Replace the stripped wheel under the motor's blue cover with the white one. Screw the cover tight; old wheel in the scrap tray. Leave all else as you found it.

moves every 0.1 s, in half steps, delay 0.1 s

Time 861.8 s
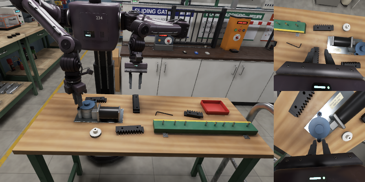C533 R435625409503600498571496430024e380515449 L504609424500593462400499499035e565546488

R509488514495576487500
R512494517495586485500
R513496518498592482500
R515496516499592477500
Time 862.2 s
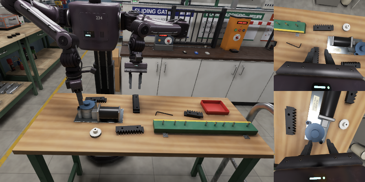C533 R438623412511599491515489402050e370519448 L504609424500593462400499499035e565546489

R513496518502592477500
R513496518503590476500
R510496515502580477500
R508496512502566480500
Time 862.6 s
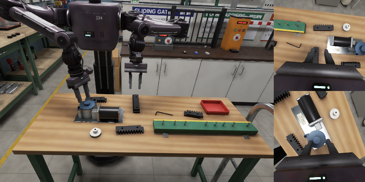C533 R441623416520596481449494414050e362526448 L504609424500593462400499499035e565546489

R506496508502548486500
R505498507502532491500e499508499
R502498504501516496500
hold
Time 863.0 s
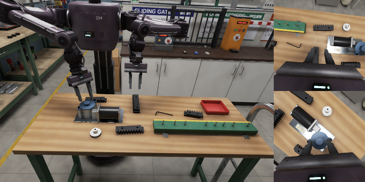C533 R442622417521595478429500430050e360529448 L504609424500593462400499499035e565546489

hold
hold
R497502503
R497508503
R499516501
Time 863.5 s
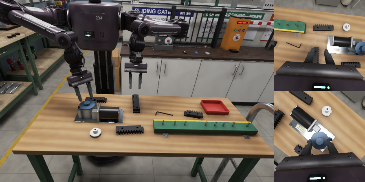C533 R442623417521595477428500430050e360529448 L504609424500593462400499499035e565546489

R499522501
R499524501
R497522500
R497518500
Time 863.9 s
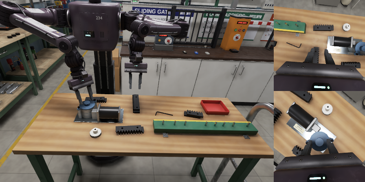C533 R442628416521595477428500430050e361532448 L504609424500593462400499499035e565546489

R497512503
hold
hold
R499498501501500499460
